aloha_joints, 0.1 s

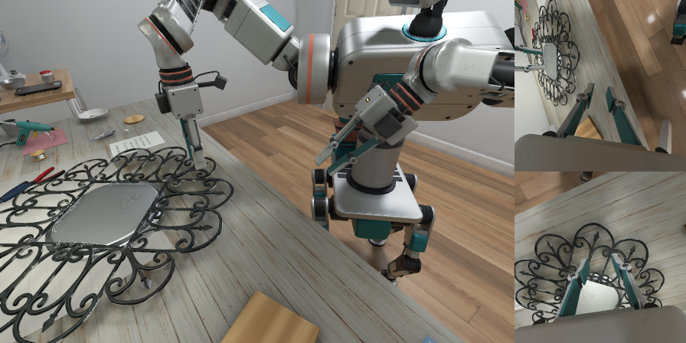R joints 28 130 -11 111 153 -87 88, 474 -538 165, -1 1 -100, 80 60 0, 51. L joints 120 3 -83 106 -113 67 -90, 459 -222 155, 3 -65 -76, -3 76 -65, 29. Torso joints 127. Camera 962 -273 479, -80 -19 -57, -19 98 -6
[2.096, 0.060, -1.441, 1.849, -1.967, 1.170, -1.570, 0.20, 0.494, 2.277, -0.185, 1.934, 2.673, -1.516, 1.531, 0.35, 0.127]

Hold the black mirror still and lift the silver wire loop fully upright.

[1.946, 0.020, -1.483, 1.862, -2.181, 0.995, -1.413, 0.11, 0.414, 2.269, -0.178, 1.847, 2.658, -1.479, 1.656, 0.28, 0.126]
